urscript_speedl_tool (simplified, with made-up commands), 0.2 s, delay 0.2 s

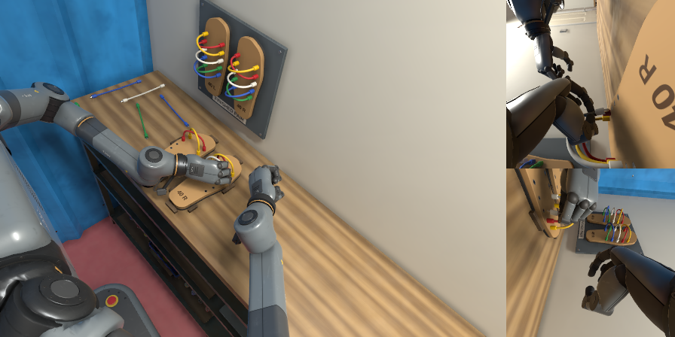R 162 642 512, 67 50 55, -46 -31 83, 8, tips 17 29 108, 25 64 109, 6 44 75, -13 40 67. L 27 718 596, 60 50 63, -80 31 52, 0, tips 19 -35 107, 24 -52 109, 6 -45 64, -14 -43 56. Base. Camera 779, 12 75 65, 99 -15 0

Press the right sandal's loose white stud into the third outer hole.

right: speedl(in_tool([0.000, 0.000, 0.000, 0.00, 0.00, 0.00]), a=5)
right: rq_move(232)
right: set_thumb([0.000, 0.000, 0.000])
right: set_index([0.000, 0.000, 0.000])
right: set_middle([0.000, 0.000, 0.000])
right: set_ring([0.000, 0.000, 0.000])
left: speedl(in_tool([0.013, 0.004, 0.008, 0.00, 0.00, 0.00]), a=5)
left: rq_move(254)
left: set_thumb([0.000, 0.000, 0.000])
left: set_index([0.000, 0.000, 0.000])
left: set_middle([0.000, 0.000, 0.000])
left: set_ring([0.000, 0.000, 0.000])
set_base([0.000, 0.000, 0.00])
